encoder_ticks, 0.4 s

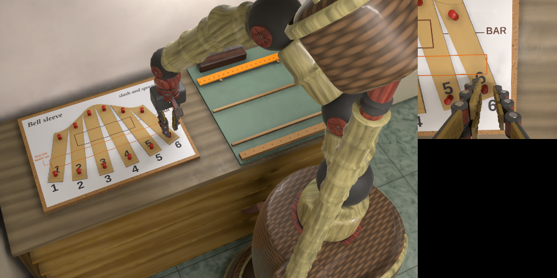R joints -12 12 36 94 0 37 28, 550 113 64, 1 0 -100, -28 -96 0, 19. Torso joints 31. Base. Camera -182 636 1291, 42 -39 -82, -66 -75 3
1909,2179,2459,3123,2046,2470,2371,19,31,0,0,2048

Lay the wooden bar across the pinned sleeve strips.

1996,2175,2429,3102,2028,2527,2071,49,31,0,0,2048
